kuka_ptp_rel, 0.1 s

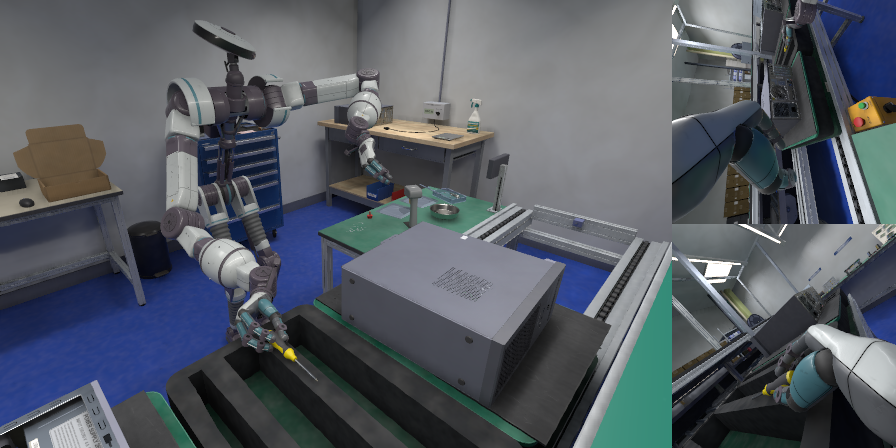R joints 52 24 -25 62 120 46 -11, 971 -463 879, 98 -3 -18, 1 -98 20, 17, tips 21 38 154, 34 74 154, 8 76 154. L joints 134 65 -129 127 21 -40 25, 708 268 1058, 66 35 -66, -50 86 -4, 24, tips 21 -27 153, 22 -89 155, 9 -54 93. Torso joints 495. Base. Camera 1582 -840 1496, -66 63 -41, 69 72 -1

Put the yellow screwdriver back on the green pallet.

R: GRIP(18.4)
R: SET_thumb({thumb_x 0.0, thumb_y -2.1, thumb_z 0.4})
R: SET_index({index_x 0.3, index_y 1.3, index_z 0.2})
R: SET_middle({middle_x -0.1, middle_y 1.1, middle_z 0.2})
L: GRIP(23.7)
